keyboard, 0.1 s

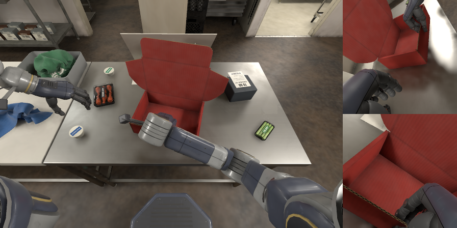R -47 544 288, -10 99 -5, 25 7 96, 0, tips 14 39 125, 20 52 125, 4 53 124, -13 53 122, -28 51 109. L -357 450 334, 1 100 0, -94 1 -34, 75, tips 15 -2 124, 21 -92 125, 4 -92 125, -13 -92 121, -27 -90 109. Base. Head 0 55. Camera 605, 0 82 57, 100 0 0

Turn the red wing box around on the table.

R> thumb -1 -7 2 index 0 4 1 middle 0 1 0 ring 0 1 0 little -1 1 1 L> z16 thumb 0 2 0 index 0 -2 0 middle 0 -2 0 ring 0 -3 0 little 0 -1 -1
